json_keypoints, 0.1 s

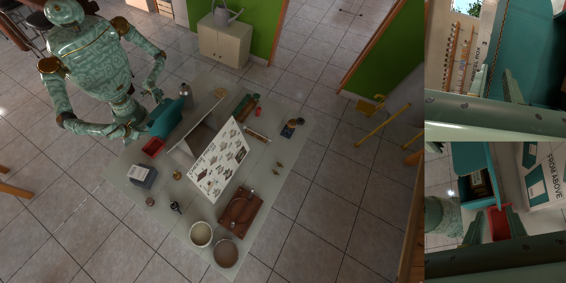R 587 -176 217, 0 62 -79, 100 2 1, 36. L 527 51 191, 94 -33 -2, -3 -1 -100, 27. Base. Camera 1301 -422 1156, -32 38 -87, 81 58 -4
{"right": {"points": [587.5, -249.8, 311.0, 558.8, -176.1, 216.4, 615.3, -174.9, 217.1]}, "left": {"points": [413.3, 90.3, 194.2, 525.9, 50.4, 167.9, 527.3, 50.9, 214.6]}, "base": [0.0, 0.0, 0.000]}

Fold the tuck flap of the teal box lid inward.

{"right": {"points": [588.1, -249.8, 310.6, 559.3, -176.2, 216.0, 615.7, -175.0, 216.7]}, "left": {"points": [414.1, 90.3, 171.9, 527.3, 50.6, 148.6, 527.6, 51.1, 194.6]}}
